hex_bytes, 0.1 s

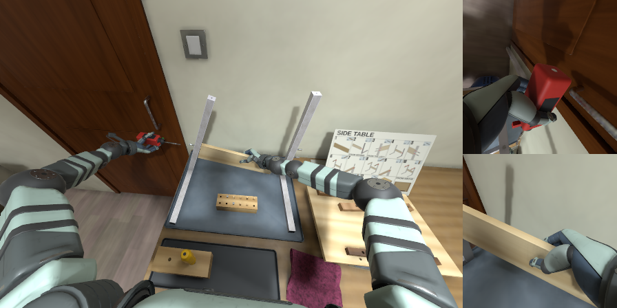R 49 584 487, -77 63 9, 9 -4 100, 10, tips 10 29 104, 18 52 107, 1 52 108, -10 52 104. L -384 521 577, 54 -10 83, -4 -99 -10, 33, tips 11 -11 105, 22 -55 107, 3 -59 106, -11 -61 103. Base. Head 6 48. Camera 703, 0 74 67, 100 0 0

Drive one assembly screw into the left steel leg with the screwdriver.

800800800800800800DE38008008007FE80D80380080E80080180E8007D08367A5800800800C62800800800800800800800800800800800800800800800800800
